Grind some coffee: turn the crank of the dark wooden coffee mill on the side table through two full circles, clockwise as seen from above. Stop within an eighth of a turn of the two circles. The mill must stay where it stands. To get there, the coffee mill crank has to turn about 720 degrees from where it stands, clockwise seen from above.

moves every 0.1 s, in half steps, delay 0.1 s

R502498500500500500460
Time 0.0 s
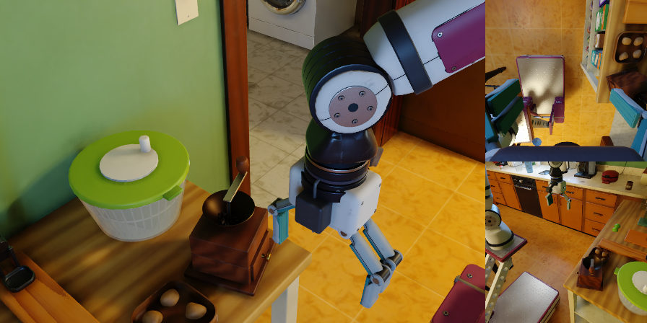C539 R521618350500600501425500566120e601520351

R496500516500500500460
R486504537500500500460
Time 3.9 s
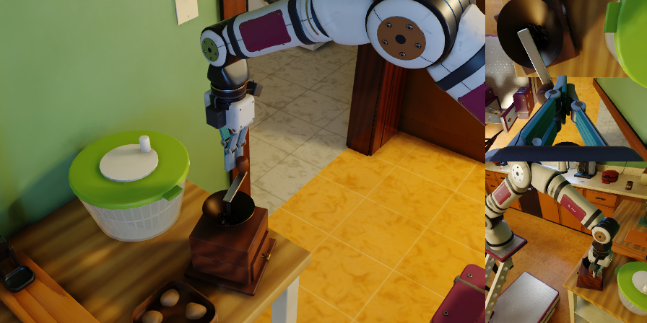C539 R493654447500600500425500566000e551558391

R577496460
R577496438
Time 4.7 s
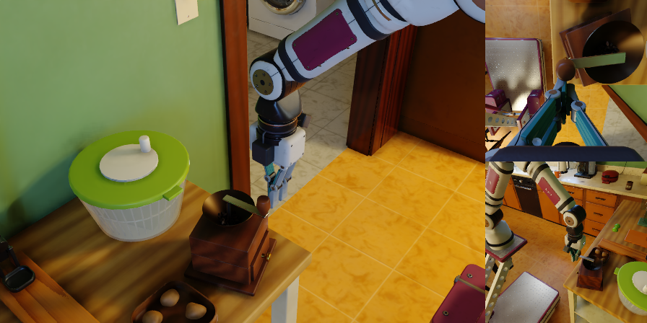C539 R511654418500600500425499566000e564539373

R423498433
R411496450
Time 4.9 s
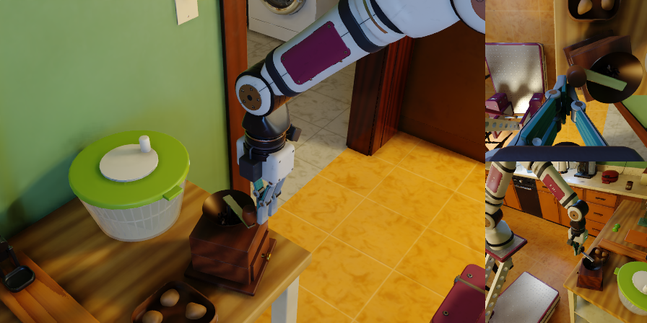C539 R504654409500600500425500566000e561539368

R403496471
R400498493
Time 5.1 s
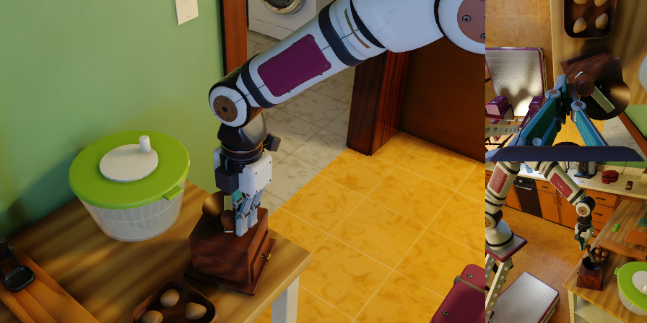C539 R492654403500600500425500566000e553546365

R403498521
R409498544
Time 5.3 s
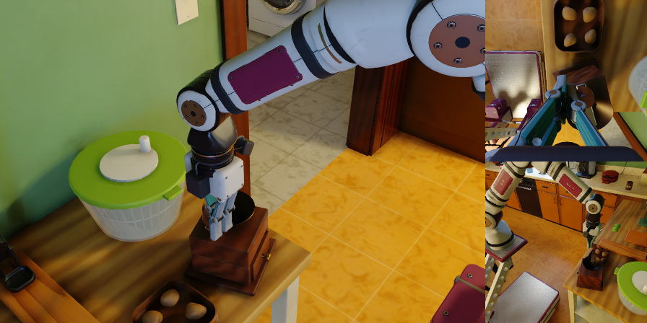C539 R483654402500600500425500566000e550549365

R428498570
R448498587
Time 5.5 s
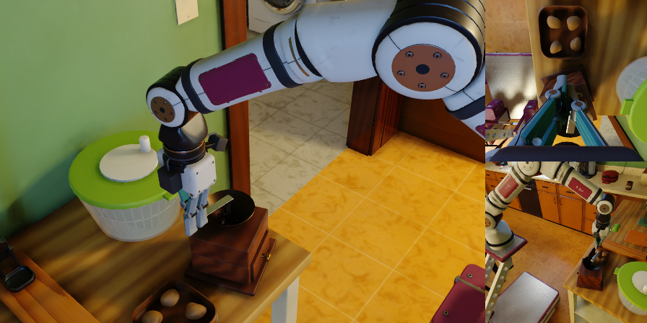C539 R473654407501600500425500566000e544557369

R473496600
R494496604
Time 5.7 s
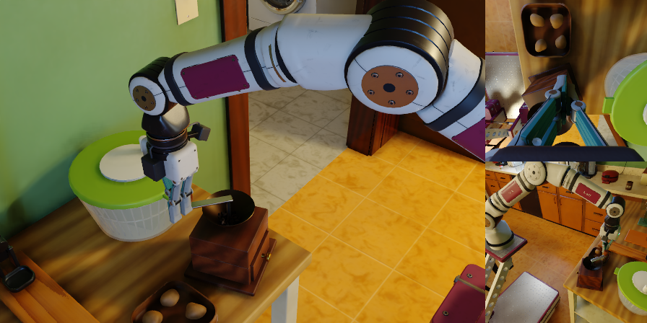C539 R467654416501600500425501566000e540565375

R523496603
R544498593
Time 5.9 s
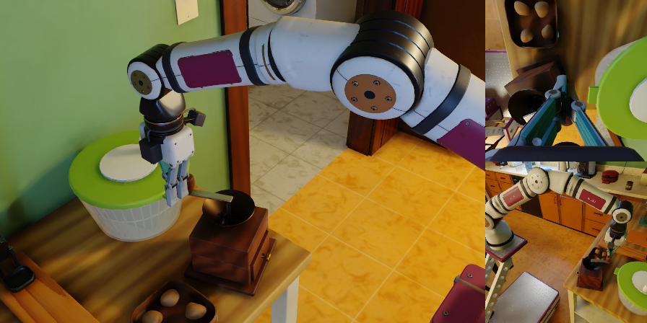C539 R466654427501600500425501566000e538570382

R565496582
R579496565
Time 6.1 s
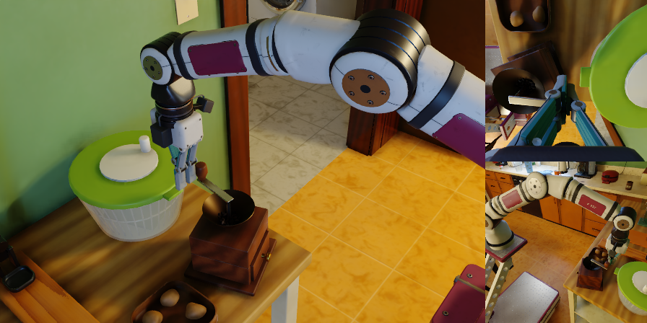C539 R470654437500600500425500566000e540571388

R593496547e539446508
R602496528e543438495
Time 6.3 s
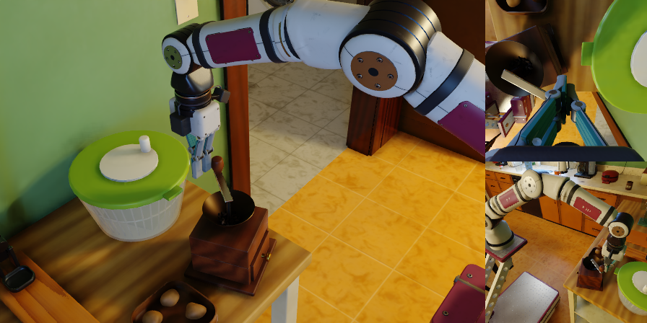C539 R478654445500600500425500566000e544567392

R602496501
R605496480
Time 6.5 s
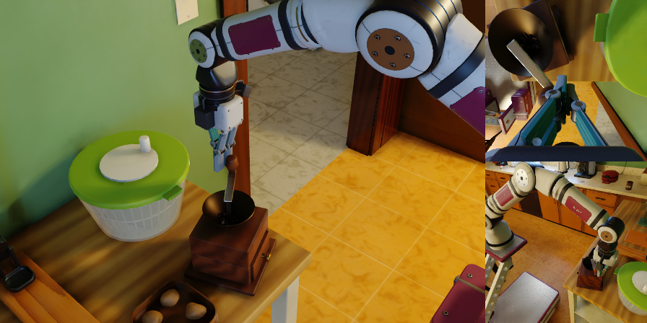C539 R489654448499600500425500566000e549560391

R592496452
R576496432
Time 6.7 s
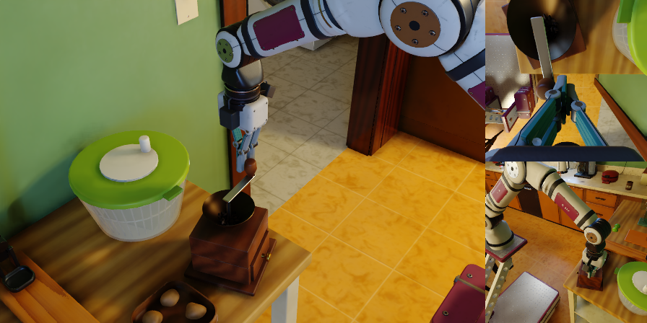C539 R500654446499600500425499566000e555552389

R554496411
R535496403
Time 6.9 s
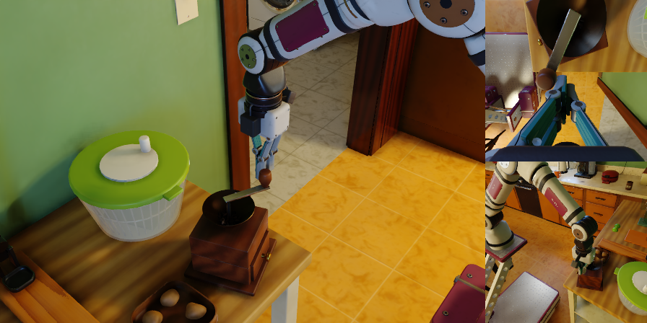C539 R508654439499600500425499566000e560545384

R505498398
R481496399
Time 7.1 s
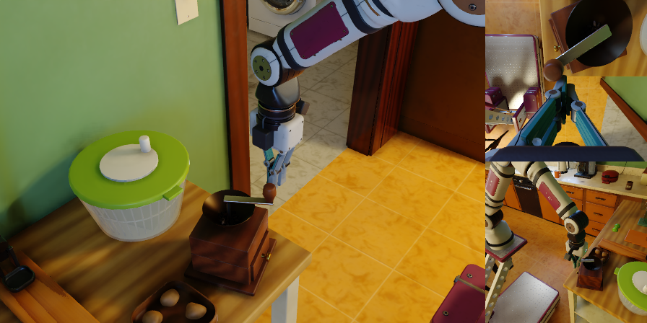C539 R512654428499600500425499566000e563540378

R456496407
R437496416
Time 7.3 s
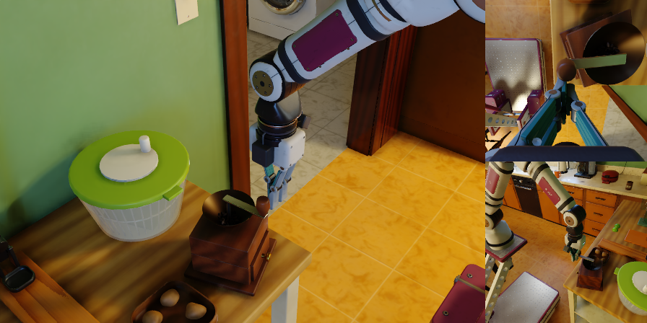C539 R510654418500600500425499566000e564538373

R421498435
R411498454
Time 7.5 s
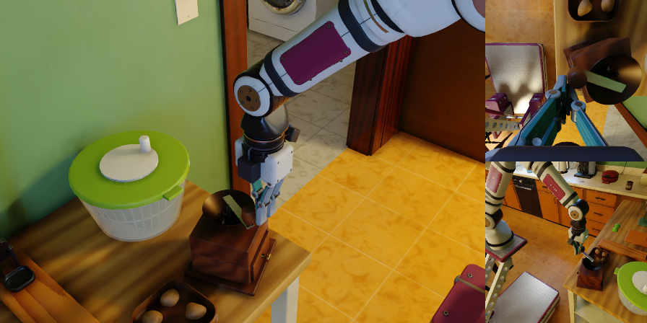C539 R501654407500600500425500566000e559541367

R404498475
R402498497
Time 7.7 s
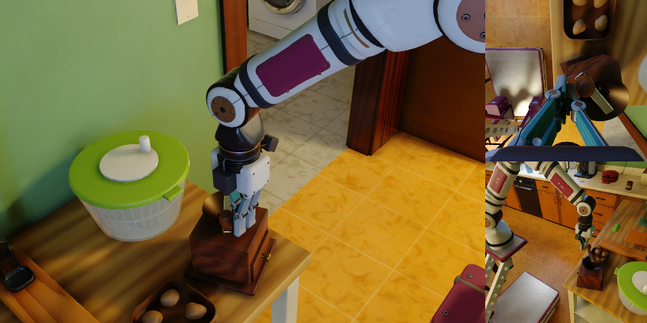C539 R493654403500600500425500566000e556543366

R405498524
R410498546
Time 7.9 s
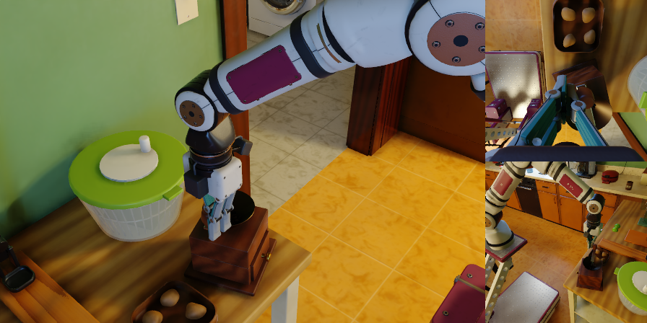C539 R483654403500600500425500566000e550549366

R427496572
R448496589
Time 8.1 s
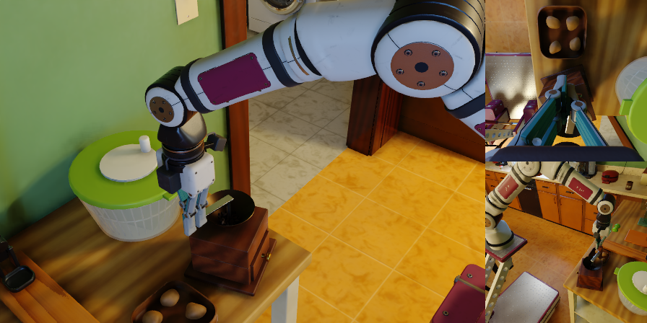C539 R473654407501600500425501566000e544557370

R474498602
R498498604
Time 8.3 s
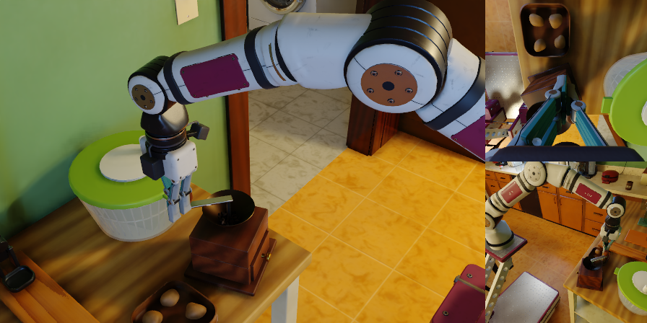C539 R467654416501600500425501566000e540565376

R527496600e504522551
R548496592
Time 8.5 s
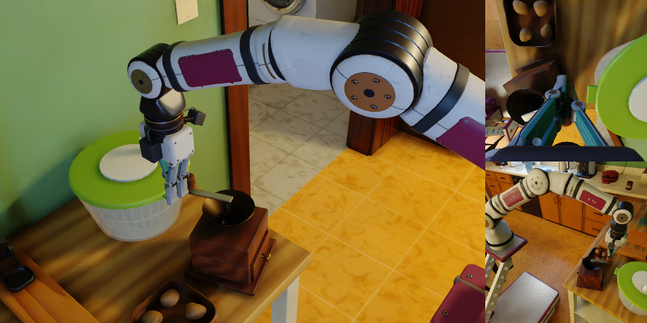C539 R466654428501600500425501566000e539571384

R568496578
R581496563
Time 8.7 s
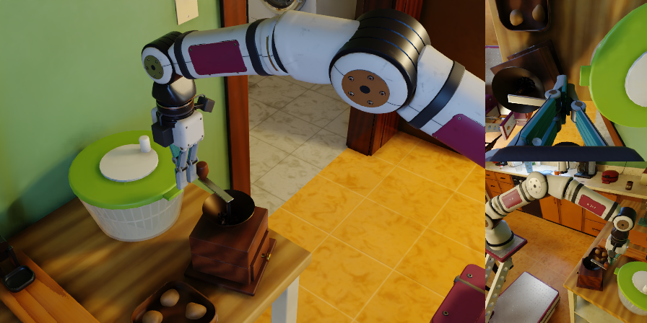C539 R471654438500600500425500566000e540571388

R582496539
R574496522
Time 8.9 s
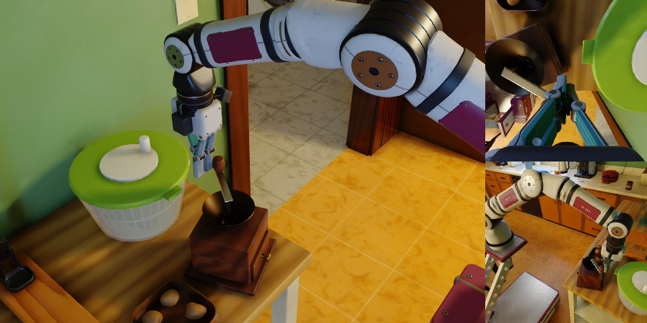C539 R479654445500600500425500566000e544567391

R556496506
R540496500
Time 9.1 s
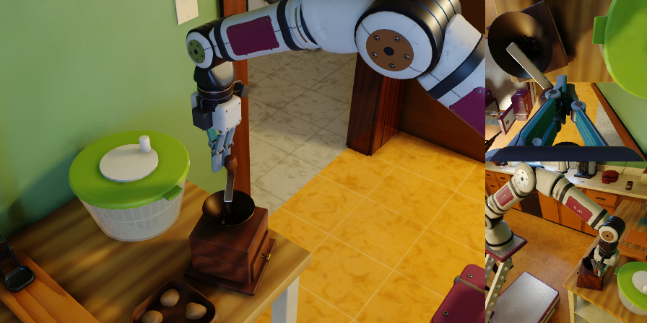C539 R487654447500600500425500566000e548561392

R522496498
R508496499
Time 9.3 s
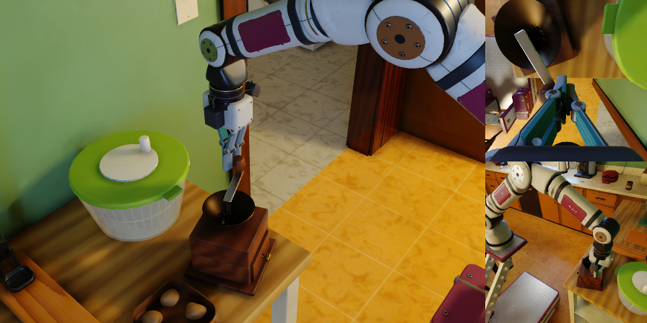C539 R492654448499600500425500566000e550558391

hold
hold
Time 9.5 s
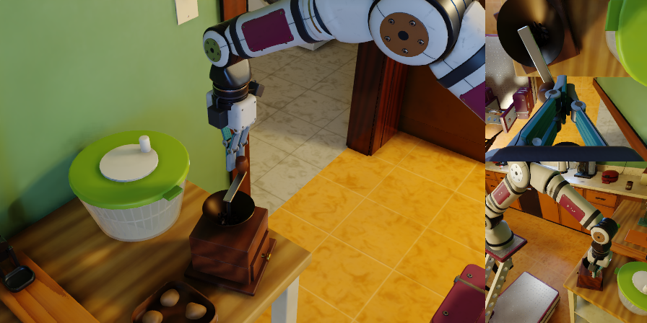C539 R492654448500600500425500566000e551558391

R494486499
R486470498
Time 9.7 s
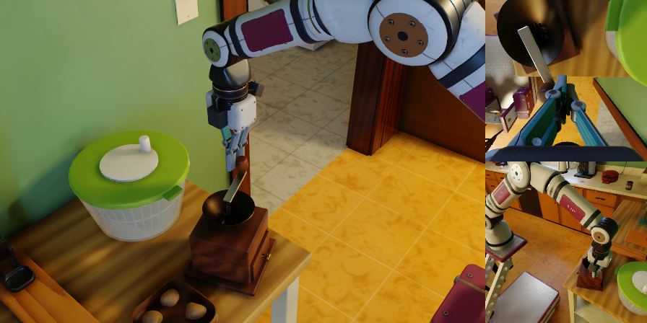C539 R492654448500600500425500566000e551558391

R484442498
R488420499500500500540
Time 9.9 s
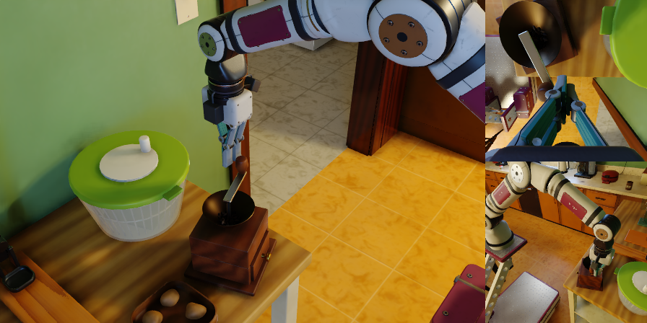C539 R490650448500600500425500566000e550558391

R492406499500500500540
R496408500500500500540
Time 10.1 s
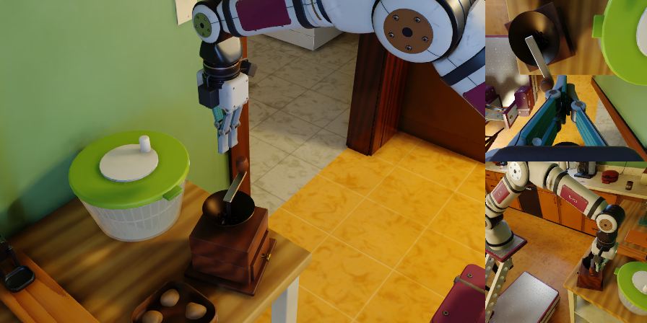C539 R489638448500600500425500566011e552556390

R498422500500500500540
R500446500500500500540
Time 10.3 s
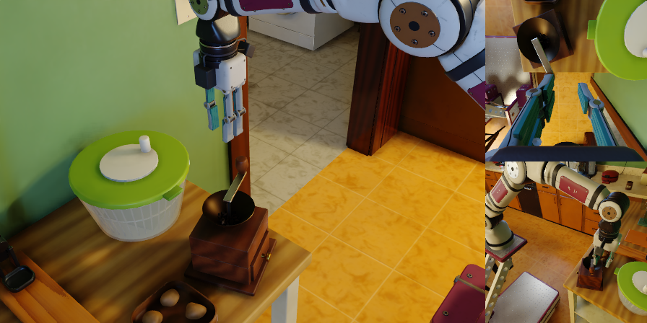C539 R488631448500600500425500566049e553555390

R500474500500500500540
R502490498500500500540
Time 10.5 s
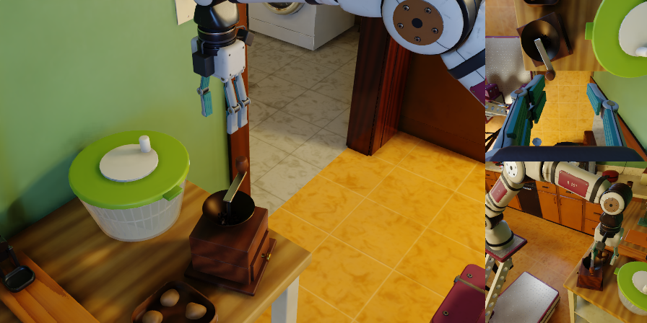C539 R488627448500600500425500566074e554554390

R502498498500500500534
hold
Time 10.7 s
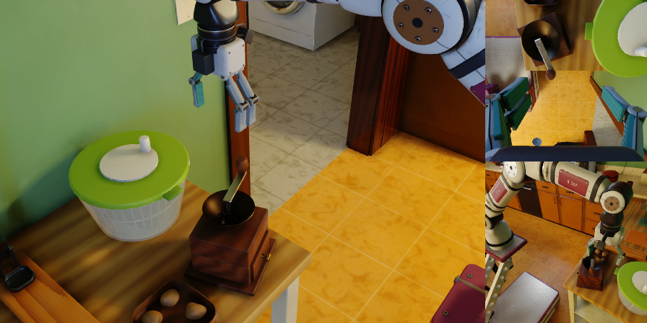C539 R488627447500600500425500566106e554554390

R502496500
hold
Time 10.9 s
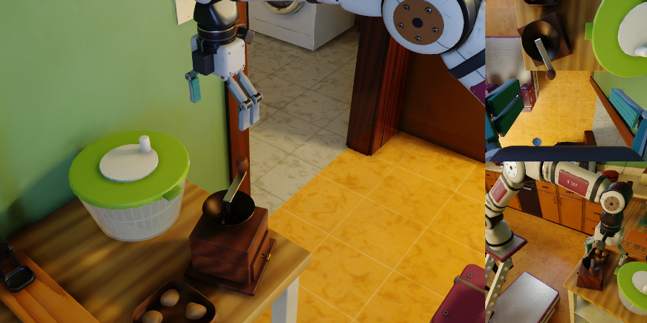C539 R488627447500600500425500566120e554554390

hold
hold
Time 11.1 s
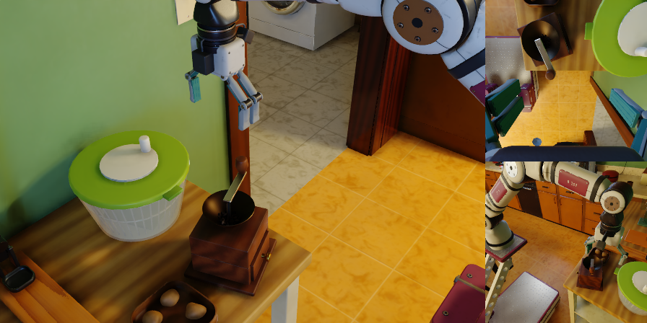C539 R488627448500600500425500566120e554554390

hold
hold
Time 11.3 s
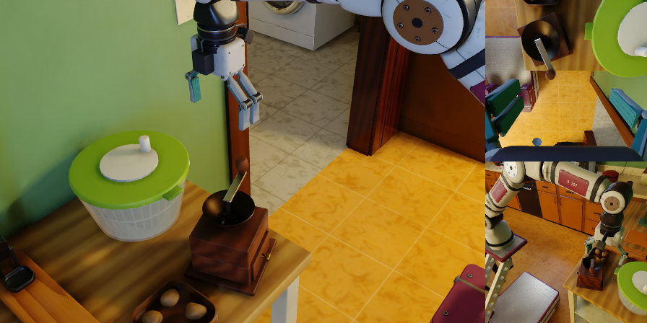C539 R488627448500600500425500566120e554554390

hold
hold
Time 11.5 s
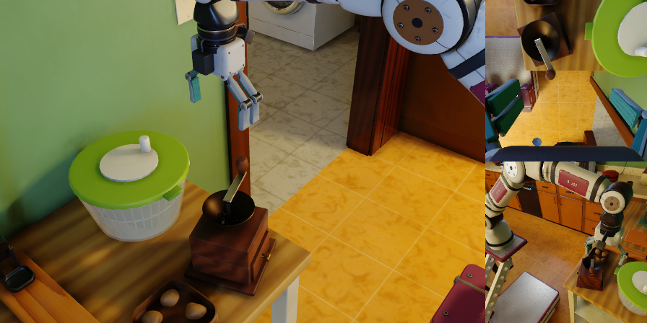C539 R488627448500600500425500566120e554554390

hold
hold
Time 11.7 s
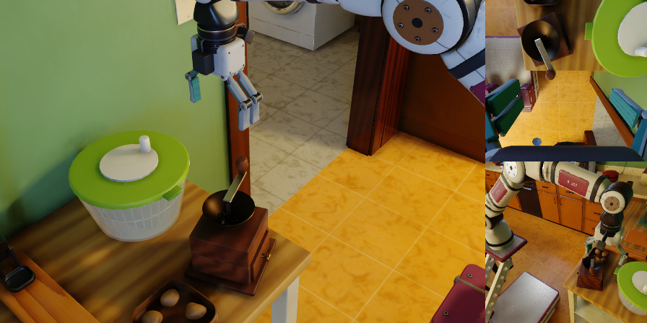C539 R488627448500600500425500566120e554554390

done
